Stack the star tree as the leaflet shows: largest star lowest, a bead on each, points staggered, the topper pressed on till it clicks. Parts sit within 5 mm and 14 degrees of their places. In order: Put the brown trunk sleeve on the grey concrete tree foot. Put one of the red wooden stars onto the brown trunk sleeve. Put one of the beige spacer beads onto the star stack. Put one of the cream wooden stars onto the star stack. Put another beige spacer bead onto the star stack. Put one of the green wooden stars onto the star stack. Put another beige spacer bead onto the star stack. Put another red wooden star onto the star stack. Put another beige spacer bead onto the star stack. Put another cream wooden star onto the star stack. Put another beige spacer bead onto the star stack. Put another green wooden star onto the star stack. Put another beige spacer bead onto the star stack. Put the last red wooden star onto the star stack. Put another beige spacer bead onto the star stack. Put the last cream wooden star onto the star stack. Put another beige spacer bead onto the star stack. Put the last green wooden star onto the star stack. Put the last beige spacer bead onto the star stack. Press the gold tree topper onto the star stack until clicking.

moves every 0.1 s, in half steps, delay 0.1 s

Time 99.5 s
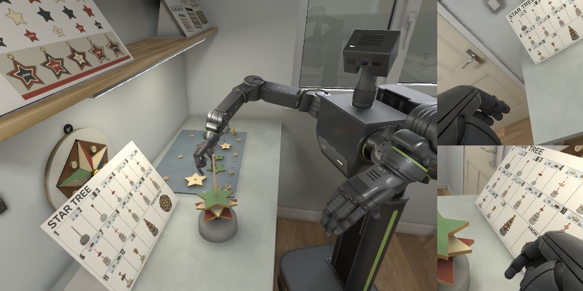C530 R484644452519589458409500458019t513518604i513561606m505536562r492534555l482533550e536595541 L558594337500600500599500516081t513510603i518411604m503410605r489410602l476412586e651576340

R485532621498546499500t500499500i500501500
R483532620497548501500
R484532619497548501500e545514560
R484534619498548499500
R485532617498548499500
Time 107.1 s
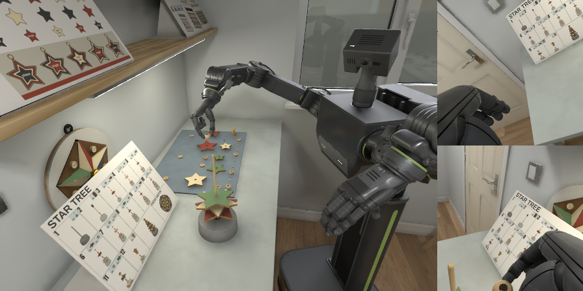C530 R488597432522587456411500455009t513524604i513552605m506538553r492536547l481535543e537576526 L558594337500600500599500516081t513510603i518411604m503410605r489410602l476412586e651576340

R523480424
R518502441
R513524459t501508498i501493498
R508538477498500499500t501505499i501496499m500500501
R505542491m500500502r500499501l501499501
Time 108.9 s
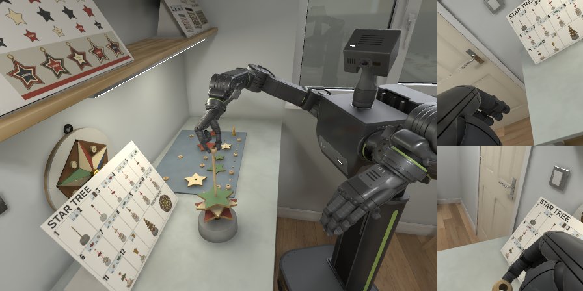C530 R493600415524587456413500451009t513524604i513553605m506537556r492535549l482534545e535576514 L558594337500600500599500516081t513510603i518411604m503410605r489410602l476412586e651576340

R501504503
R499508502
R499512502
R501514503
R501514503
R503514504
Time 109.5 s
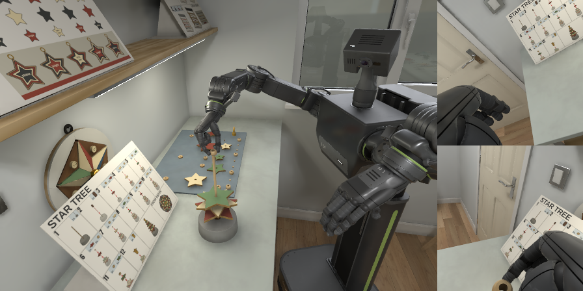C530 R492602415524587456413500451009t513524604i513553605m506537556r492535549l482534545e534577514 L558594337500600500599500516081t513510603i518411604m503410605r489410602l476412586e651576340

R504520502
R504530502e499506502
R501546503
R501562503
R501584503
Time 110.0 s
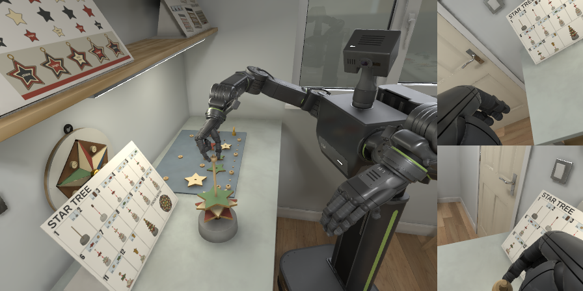C530 R492609415524587456413500451009t513524604i513553605m506537556r492535549l482534545e534579514 L558594337500600500599500516081t513510603i518411604m503410605r489410602l476412586e651576340

R503600504
R503610504
R503608504
R503596504
R504582502e493528496
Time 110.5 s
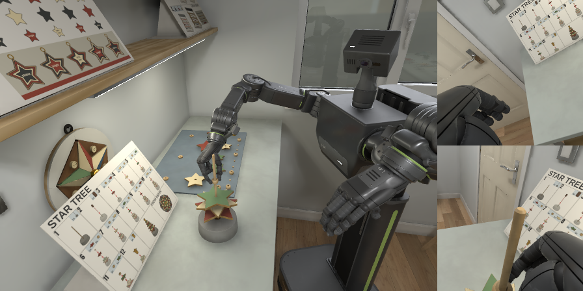C530 R492632415524587456413500451009t513524604i513553605m506537556r492535549l482534545e531589516 L558594337500600500599500516081t513510603i518411604m503410605r489410602l476412586e651576340

R504562502
R503544504
R503526504
hold
hold
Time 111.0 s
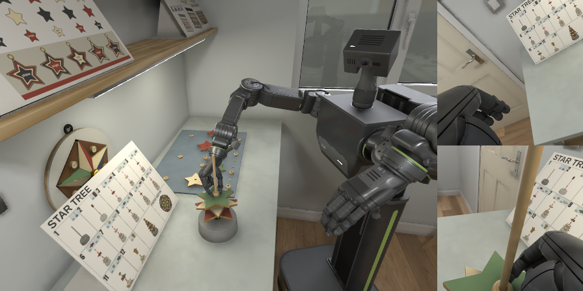C530 R492642415524587456413500451009t513524604i513553605m506537556r492535549l482534545e530592515 L558594337500600500599500516081t513510603i518411604m503410605r489410602l476412586e651576340

hold
Rt500504499i500496499
Rt500501500i500499500
Rt500499500i500501500
R501496503t500498500i500501500
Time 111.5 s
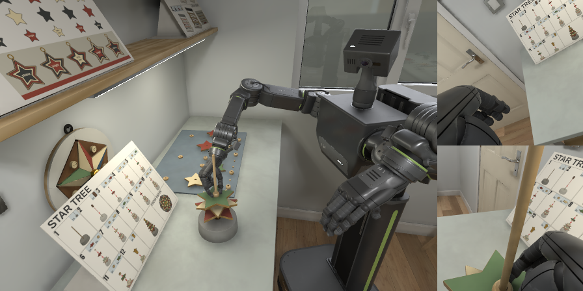C530 R492642415524587456413500451010t513523605i513554605m506537556r492535549l482534545e530592515 L558594337500600500599500516081t513510603i518411604m503410605r489410602l476412586e651576340

R501484503t500498500i500502500
R502468505t500497500i500502500
R501464519t500495500i500506500m500500501r500500501l500500501
R500470534t500490500i500511500m500500504l500499502
R499484556t500486500i500515500m500500505r500500503l500499503
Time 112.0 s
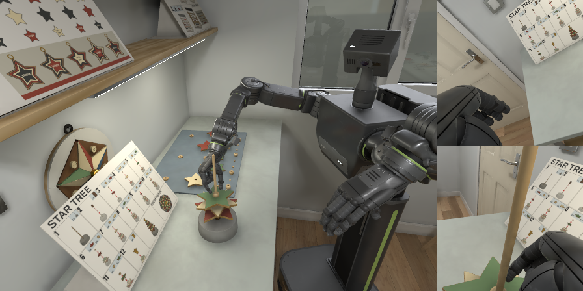C530 R492637417524587456413500451017t513519605i513559605m506537556r492535550l482534546e530590516 L558594337500600500599500516081t513510603i518411604m503410605r489410602l476412586e651576340

R498492576t500483500i500517500l500499503
R498500597500504500500t500487500i500513500m500500503
R498508614502510501500r500500502
R497516625503520499500l500500501e535494596
R498522631503526499500
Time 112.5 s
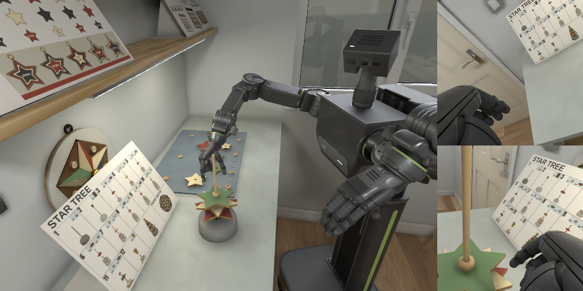C530 R491637435522587456411499454046t513500605i513579606m506536562r492535554l482533549e533590531 L557594337500600500599500516081t513510603i518411604m503410605r489410602l476412586e651576340

R499524633503532499500r500499501
R499526633505536498500
R498528635505536498500
R496528634505538498500r500499501
R496530634504538500500e559520577
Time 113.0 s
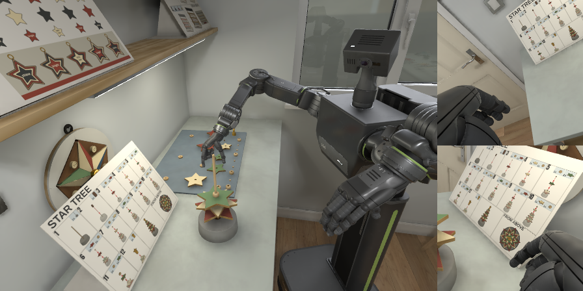C530 R489643465510588453402500480046t513499605i513579606m506536562r492534555l482533550e546592555 L558594337500600500599500516081t513510603i518411604m503410605r489410602l476412586e651576340

R498530635504538500500e562520571
R499530633504538500500e563522565
R499528633505538498500
R497528632505538498500
R497528632505538498500
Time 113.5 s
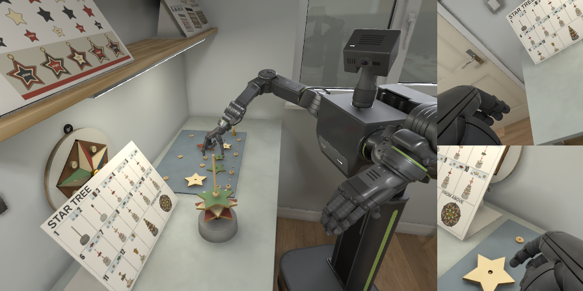C530 R488649494497589455400501508046t513499605i513579606m506536562r492533556l482533550e560597570 L558594337500600500599500516081t513510603i518411604m503410605r489410602l476412586e651576340

R496530634504538500500
R496530634504538500500
R497528632504538500500
R497528632505538498500
R497528632504534500500
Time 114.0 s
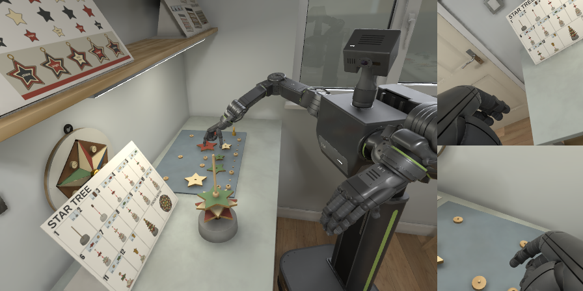C530 R487655522486590459406501535046t513499605i513579606m506536562r492533556l482533550e574603579 L558594337500600500599500516081t513510603i518411604m503410605r489410602l476412586e651576340

R497528628504530500500
R498526619504524500500
R497522607503516499500
R498518589
R499514570502504501500
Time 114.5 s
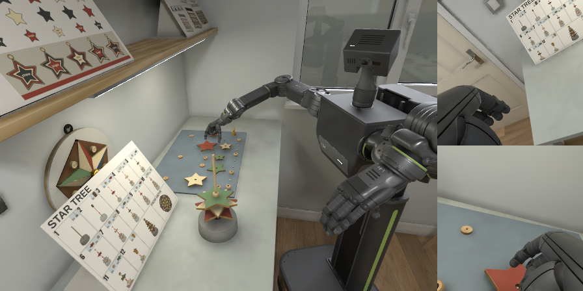C530 R486660545480591464413500549046t513499605i513579606m506536562r492533556l482533550e581607582 L558594337500600500599500516081t513510603i518411604m503410605r489410602l476412586e651576340

R500508543502502501500
hold
hold
hold
hold
hold
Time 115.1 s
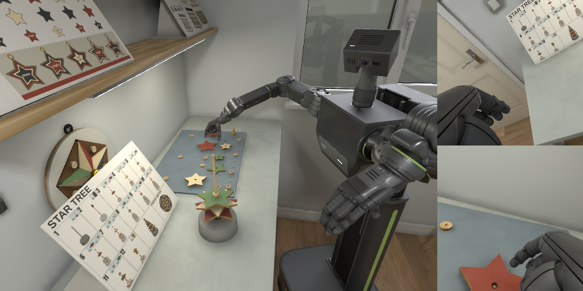C530 R485662552480591465413500550046t513499605i513579606m506536562r492533556l482533550e584608582 L557594337500600500599500516081t513510603i518411604m503410605r489410602l476412586e651576340

hold
R504498497
hold
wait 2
R493508505
R484518509
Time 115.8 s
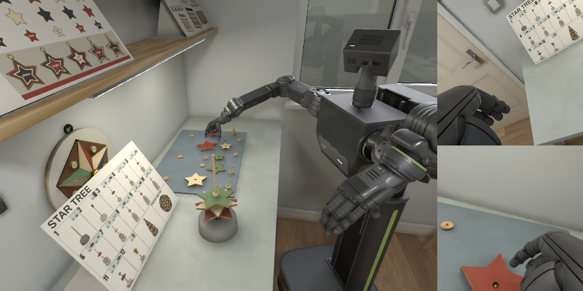C530 R485662552480591465413500550046t513499605i513579606m506536562r492533556l482533550e584608582 L558594337500600500599500516081t513510603i518411604m503410605r489410602l476412586e651576340

R476530515500502500500
R473536517
R476540515
R484542512
R492538507
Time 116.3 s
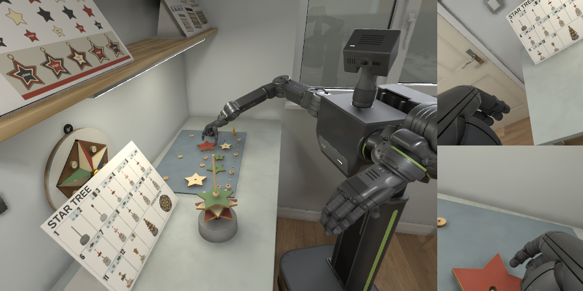C530 R480668554480591465414500550046t513499605i513579606m506536562r492533556l482533550e579607581 L557594337500600500599500516081t513510603i518411604m503410605r489410602l476412586e651576340

R498532504
R502520501
hold
hold
hold
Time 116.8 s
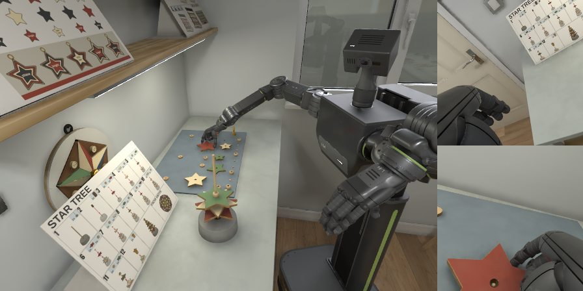C530 R479674555479591465414500550046t513499605i513579606m506536562r492533556l482533550e576608580 L557594337500600500599500516081t513510603i518411604m503410605r489410602l476412586e651576340

Rt500502500i500498500
R500498500t500504500i500496500
R499498502t499504500
Rt499504500i499496500
Rt500504500i500496500
Rt500499500i500500499
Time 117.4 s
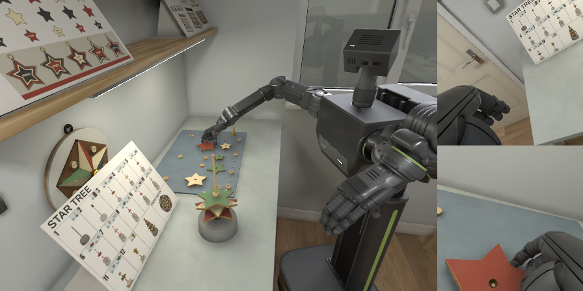C530 R479674555479591465414500550041t513503605i513575606m506536562r492533556l482533550e576608580 L557594337500600500599500516081t513510603i518411604m503410605r489410602l476412586e651576340

Rt500505500i500495500m500500499r500500499
Rt501511500i501489500m500500497r500500498l501500498
Rt501515500i501485500r500500497
Rm500500497
R503496499t501517499i501484499m500500497r500500498l500500498
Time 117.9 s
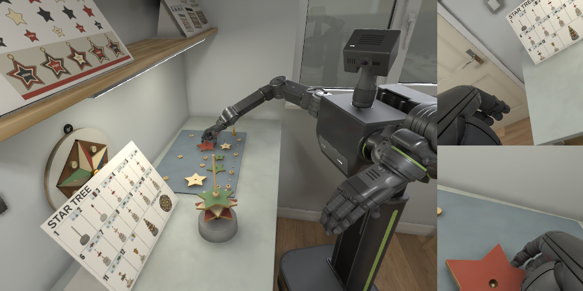C530 R479674555479591465414500550038t513504605i513573605m506536559r492533553l483533548e576608580 L557594337500600500599500516081t513510603i518411604m503410605r489410602l476412586e651576340

R503484499r500500498
R503468499m500500497r500500498l500500498
R502448496t500516499r500500498l501501498
R503430490
R505418473500498500500m500500498r500500498l500501498
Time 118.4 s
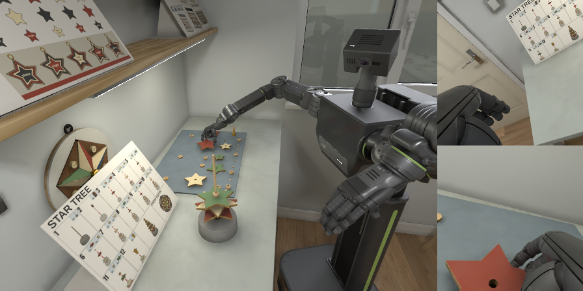C530 R479670555479591465414500551038t513505605i513573605m506537555r492533551l483533545e577608580 L557594337500600500599500516081t513510603i518411604m503410605r489410602l476412586e651576340

R507412454500496500500
R507414427498492499500
R510420405498490499500t501516499m500501499r499501499l500501499
R510424392498486499500e474476489
R513428387497482501500e468468483
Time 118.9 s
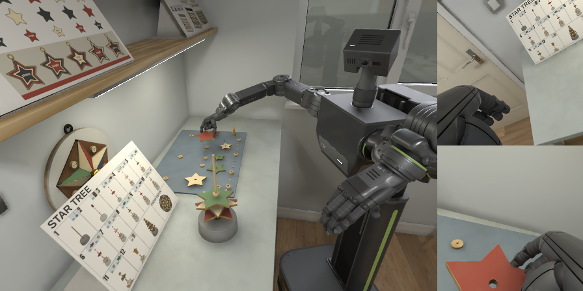C530 R480651542481591464412500547038t512505605i513573605m506537553r492534548l482535543e577604580 L558594337500600500599500516081t513510603i518411604m503410605r489410602l476412586e651576340

R513426382497480501500e464468483
R513428382497480501500r500501499e458468477
R513428382498480499500e452464472
R513428382498482499500e451460469
R513426382497482501500e449458464
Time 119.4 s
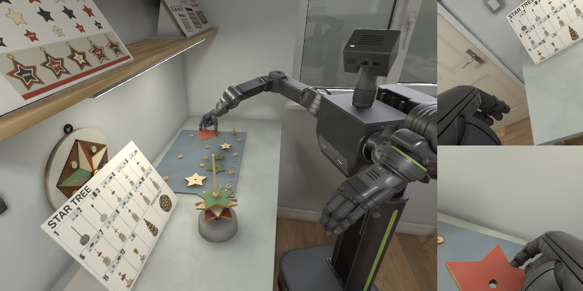C530 R483636516486591460406500534038t512505605i513573605m506538553r492535547l482535543e568597575 L558594337500600500599500516081t513510603i518411604m503410605r489410602l476412586e651576340

R513428382497480501500e449454459
R513426382497480501500
R512428384497480501500
R512426384497480501500
R512428384497480501500
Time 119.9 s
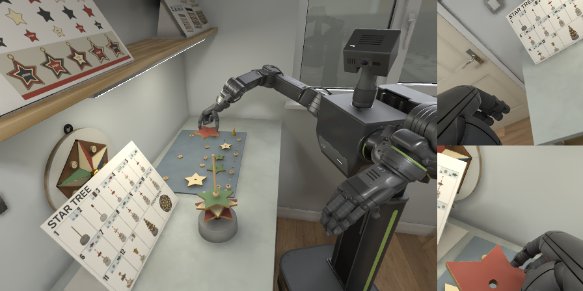C530 R485621491491590458402500521038t512505605i513573605m506538553r492535547l482535543e556587565 L558594337500600500599500516081t513510603i518411604m503410605r489410602l476412586e651576340

R515428383497482501500
R515428383497482501500e456446425
R515426383497482501500e461446420
R513428382497480501500e464450415
R513432382497480501500
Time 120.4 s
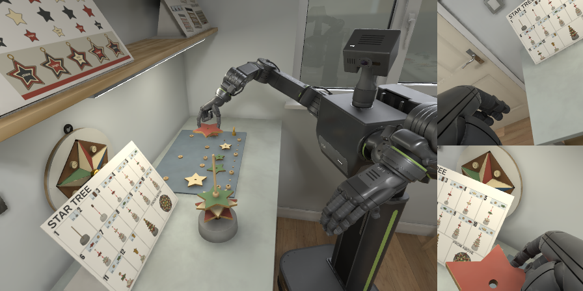C530 R487607468497590456400501509038t512505605i513573605m506538553r492535547l482535543e549578552 L557594337500600500599500516081t513510603i518411604m503410605r489410602l476412586e651576340

R512436380497482501500
R514444376497482501500
R513454373497484501500
R514470376497488501500
R515484383497492501500
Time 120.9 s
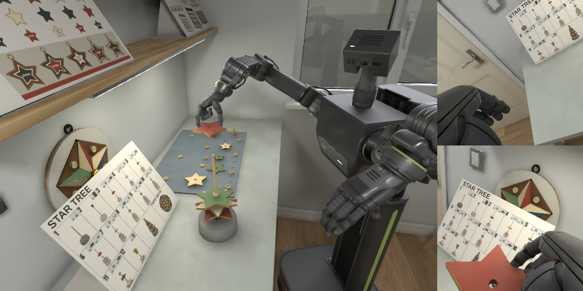C530 R490594442503589455400501495038t512505605i513573605m506538553r492535547l482535543e542570532 L558594337500600500599500516081t513510603i518411604m503410605r489410602l476412586e651576340

R513496400e491486411
R509504419
R508520443
R506534463499500502500
R503542481
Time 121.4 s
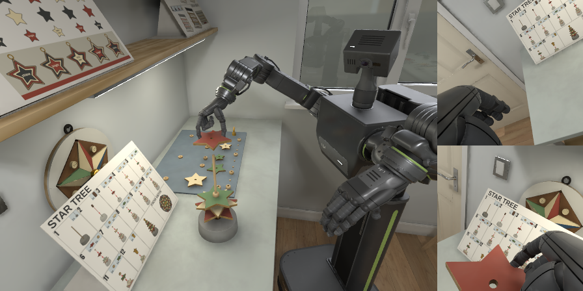C530 R492593420505589455400501491038t512505605i513573605m506538553r492535547l482535543e539567514 L558594337500600500599500516081t513510603i518411604m503410605r489410602l476412586e651576340

R503540495
R502528501
hold
hold
Rt502516499r500501499
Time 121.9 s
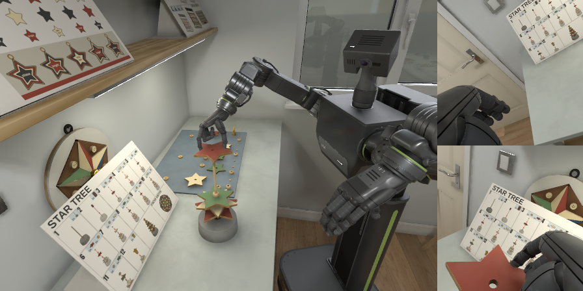C530 R492601418504589455400500491038t512505605i513573605m506538553r492535547l482535543e538570512 L557594337500600500599500516081t513510603i518411604m503410605r489410602l476412586e651576340

hold
hold
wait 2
R502498505
hold
R502498505
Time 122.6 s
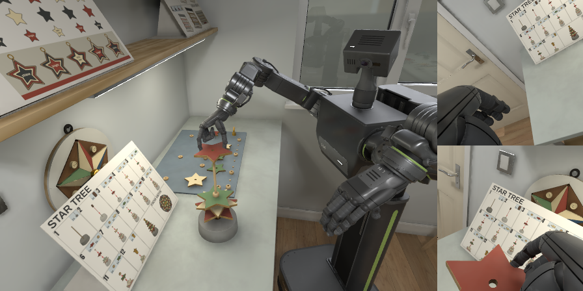C530 R492601418504589455400500491038t513505605i513573605m506538553r492536547l482535543e538570512 L558594337500600500599500516081t513510603i518411604m503410605r489410602l476412586e651576340

hold
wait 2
R503504504
R504508502
R504512502
R504512502
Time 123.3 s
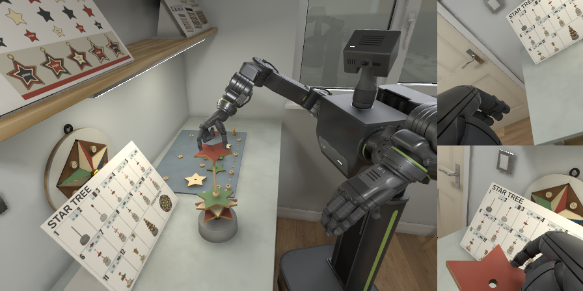C530 R492601418504589455400500491038t513505605i513573605m506538553r492536547l482535543e538570513 L558594337500600500599500516081t513510603i518411604m503410605r489410602l476412586e651576340

R503510504
R503510504
R503508504
hold
hold
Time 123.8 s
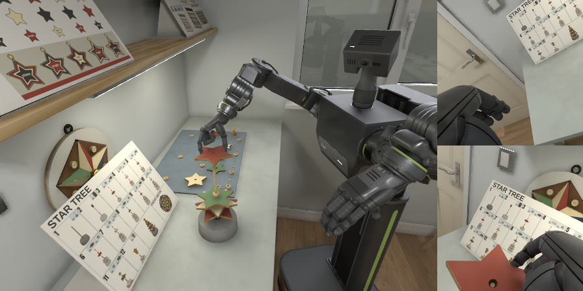C530 R493604418504589455400500491038t513505605i513573605m506538553r492536547l482535543e537571513 L558594337500600500599500516081t513510603i518411604m503410605r489410602l476412586e651576340

hold
R501506503
R501516503t500516499
R501536503
R501554503
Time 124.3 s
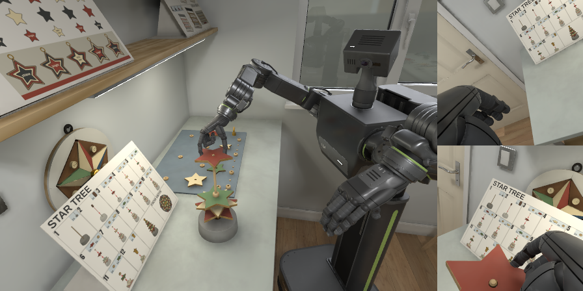C530 R492606418504589455400500491038t513505605i513573605m506538553r492536547l482535543e537572513 L558594337500600500599500516081t513510603i518411604m503410605r489410602l476412586e651576340

R501576503
R501592503
R503602504
R503602504
R503592504e486536497
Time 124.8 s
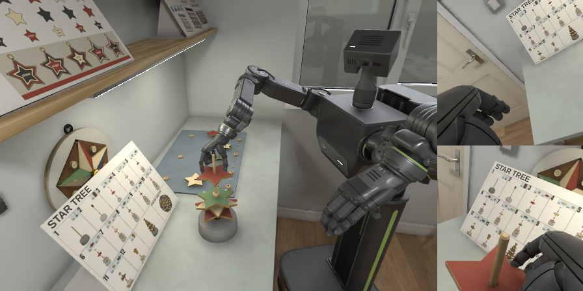C530 R492626418504589455400500491038t513505605i513573605m506538553r492536547l482535543e533580514 L558594337500600500599500516081t513510603i518411604m503410605r489410602l476412586e651576340

R503578504e488532493
R502560501e492522494
R502542501e494520494
R503524504
R503510504
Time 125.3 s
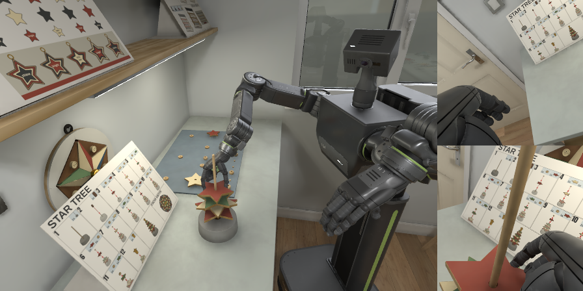C530 R492638418504589455400500491038t513505605i513573605m506538553r492536547l482535543e532584513 L558594337500600500599500516081t513510603i518411604m503410605r489410602l476412586e651576340

hold
hold
hold
Rt500508500i500492500
Rt501500500i500499500
Rt500499500i500501500
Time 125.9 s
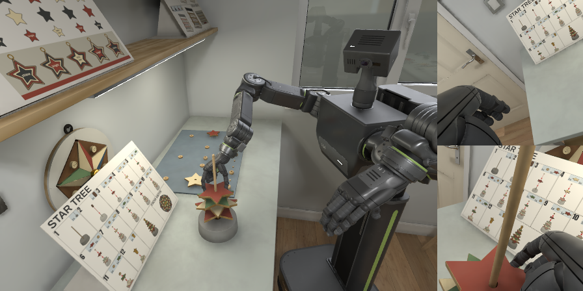C530 R492639418504589455400500491039t513504605i513573605m506538553r492536547l482535543e531585513 L558594337500600500599500516081t513510603i518411604m503410605r489410602l476412586e651576340

Rt500499500i500502500
R501492503t500498500i500502500
R501484503t500498500i500502500
R501474503t500496500i500505500m500499503r500500502l500500502
R503468504i500504500m500499506r500499503l500499503
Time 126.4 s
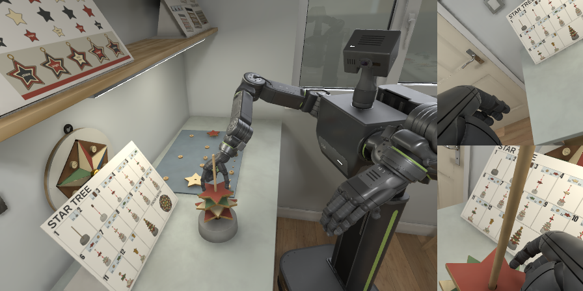C530 R492637418504589455400500491045t513500604i513578605m506537554r492536547l482535543e532584513 L558594337500600500599500516081t513510603i518411604m503410605r489410602l476412586e651576340

R503474504m500499506r500498506l500498505
Rm500500505r500500504
R502494501m499500504r500500502l500500502
Rr500500502l500500501
Rl500500501
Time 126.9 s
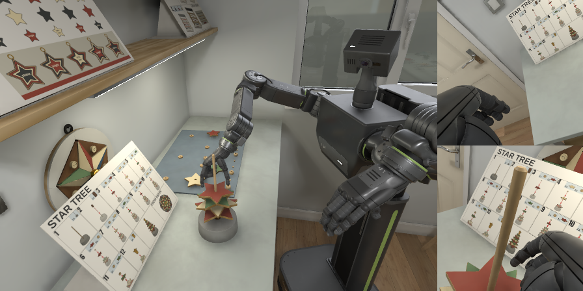C530 R492634418504589455400500491048t513498604i513580605m505536562r492534553l482533548e532583513 L558594337500600500599500516081t513510603i518411604m503410605r489410602l476412586e651576340

hold
R502498513t500506500i500494500r500499502l501500502
R500498530t500511500i500488500
R497500553t500512500i500488500r500500501
R496502575t500511500i500488500
R494506596499504502500t500509500i500495500
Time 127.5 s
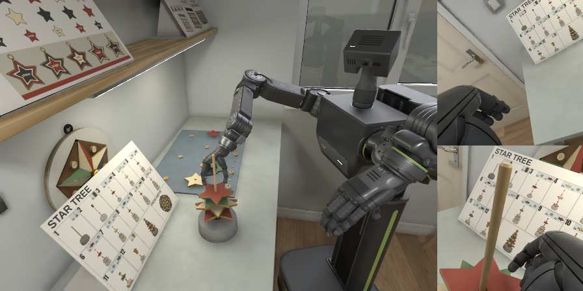C530 R492634422504589455400500491033t513507605i513569605m505536562r492533555l482533550e532583517 L558594337500600500599500516081t513510603i518411604m503410605r489410602l476412586e651576340

R493512614499508502500t500502500i500496500
R492522625498514499500t500501500e527510598
R492530630498518499500i500498500
R492536630498520499500t500506499i500493499m500500499r500500499l500500499
R494540630498522499500t500501500i500499500m501500500r499500500l500499500
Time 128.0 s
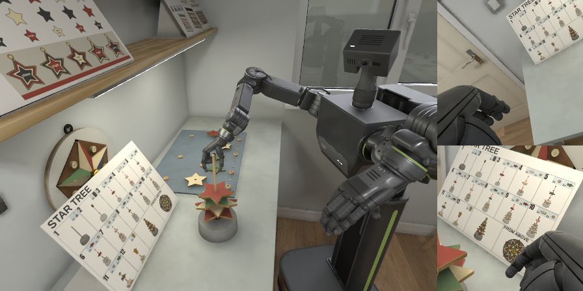C530 R490638448500588453400499500023t513514605i513562605m505536562r492534555l482533550e539586541 L558594337500600500599500516081t513510603i518411604m503410605r489410602l476412586e651576340

R493542632498522499500t500506499i500494499r500500499l500500499
R493542632498522499500t500499500i500503500r500500501l500500501
R493544632497522501500t500499500l500500501e556532582
R494544630497522501500l500500501
R492542630497522501500
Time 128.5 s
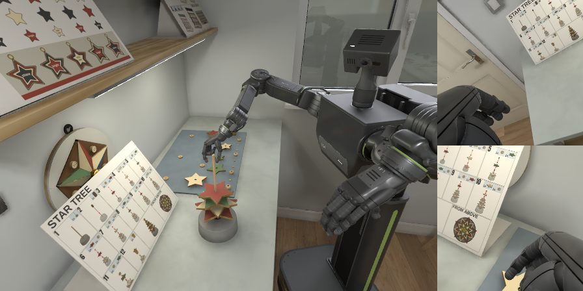C530 R487647476492587452401499516020t513517604i513562605m506536562r492534556l482533551e550594560 L558594337500600500599500516081t513510603i518411604m503410605r489410602l476412586e651576340

R492542630498522499500l500500499
R492542630500522500500
R492542630500522500500
R493540623500520500500
R494536613500516500500
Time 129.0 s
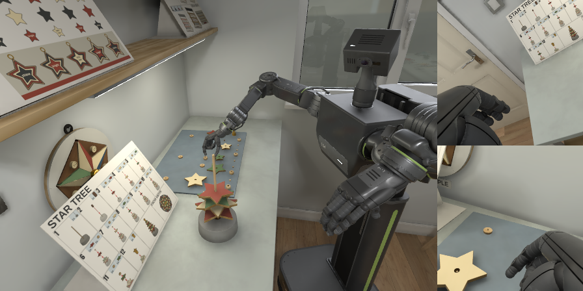C530 R485656503484587453405500531021t513516604i513562605m506536562r492534556l482533550e564601573 L558594337500600500599500516081t513510603i518411604m503410605r489410602l476412586e651576340

R496532597
R496524580
R497518557500502500500
hold
hold
